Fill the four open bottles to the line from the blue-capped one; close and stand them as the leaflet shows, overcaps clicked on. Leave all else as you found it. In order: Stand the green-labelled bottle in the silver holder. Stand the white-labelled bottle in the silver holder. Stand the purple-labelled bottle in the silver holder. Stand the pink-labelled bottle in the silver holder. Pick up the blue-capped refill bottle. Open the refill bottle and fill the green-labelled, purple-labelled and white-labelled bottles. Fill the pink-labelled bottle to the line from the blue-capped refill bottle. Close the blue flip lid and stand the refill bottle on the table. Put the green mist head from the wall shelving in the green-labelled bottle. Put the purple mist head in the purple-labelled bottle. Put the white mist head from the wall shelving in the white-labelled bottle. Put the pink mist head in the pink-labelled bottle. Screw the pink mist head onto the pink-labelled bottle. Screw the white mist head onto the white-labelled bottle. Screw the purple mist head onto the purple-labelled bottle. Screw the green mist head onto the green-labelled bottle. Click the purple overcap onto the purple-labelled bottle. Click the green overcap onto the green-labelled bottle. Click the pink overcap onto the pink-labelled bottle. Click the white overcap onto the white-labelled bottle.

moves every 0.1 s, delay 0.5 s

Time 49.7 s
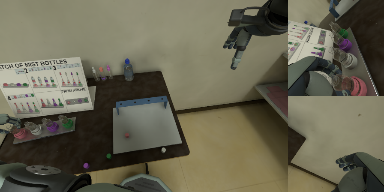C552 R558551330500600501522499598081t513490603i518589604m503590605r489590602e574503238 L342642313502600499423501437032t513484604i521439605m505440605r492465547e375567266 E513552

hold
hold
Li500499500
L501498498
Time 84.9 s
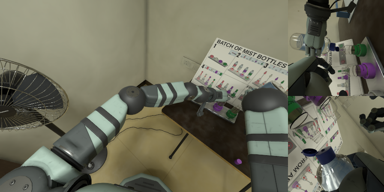C552 R628619342582501558444478580047t512508604i518567605m504568605r490571601e571565294 L590631349530579553404525515026t513487591i513434591m506464562r492467556e486580309 E513552

R493505501t500517499i500492500m500493498r500496500
R495503500t500514500i500493500m500494499
Rt500513500i500493500r500497500
Rt500512500i499494500m500495499
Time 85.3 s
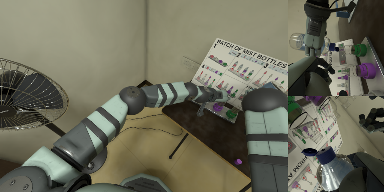C552 R628619342582501558444478580047t513508604i518567605m504568605r490571601e571565294 L590631349530579553404525515026t513487591i513434591m506464562r492467556e486580309 E513552

Rt499511500i499495500m500496499r500498500
hold
Rt499510500i500495500
hold
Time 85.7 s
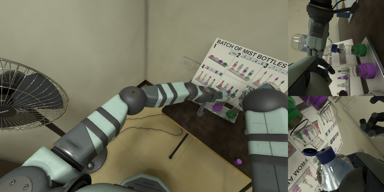C552 R627621343582501558444478580048t513507604i518569605m503568605r489571601e572566294 L590631349530579553404525515026t513487591i513434591m506464562r492467556e486580309 E513552

Rt499509500i500496500
R498498499m501497499
hold
R498498498
